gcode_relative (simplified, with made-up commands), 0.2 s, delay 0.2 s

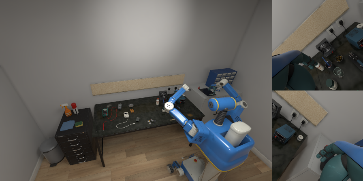R 521 -439 431, 0 0 -100, 97 -25 0, 84, tips 15 -3 124, 21 96 125, 4 97 125. L 611 32 402, 0 0 -100, -100 0 0, 96, tips 15 12 123, 21 -106 124, 4 -106 125. Base. Camera -453 987 1328, 80 -28 -53, -33 -94 0

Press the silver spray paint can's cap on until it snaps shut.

T1 G91 G1 X0.0 Y0.0 Z0.0 A0.0 B0.0 C0.0 S84.6
M100 (base) -3.4 -35.5 0.0
